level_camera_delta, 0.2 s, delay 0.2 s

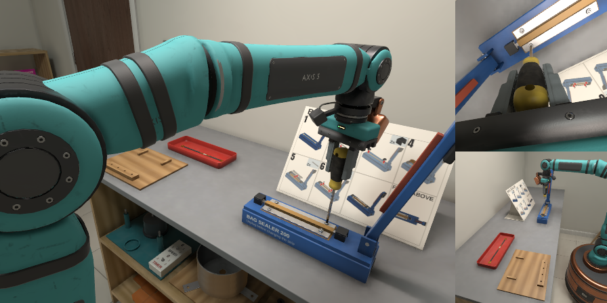R 256 300 556, -1 100 -1, -56 0 83, 33. Base. Camera 518, 1 42 91, 100 -2 0

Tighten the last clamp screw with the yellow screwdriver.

R499484499500494499490
